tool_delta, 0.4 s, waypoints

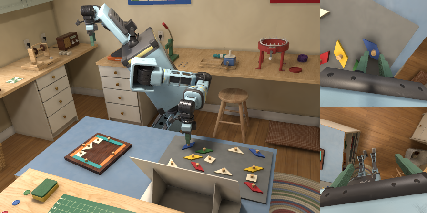R -505 524 1954, 0 100 0, -11 0 99, 110. L 79 917 1274, 0 100 0, 23 0 97, 26. Base. Camera 971, -4 48 88, 100 8 0

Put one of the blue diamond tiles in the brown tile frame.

R500500500 L500500524500500500500
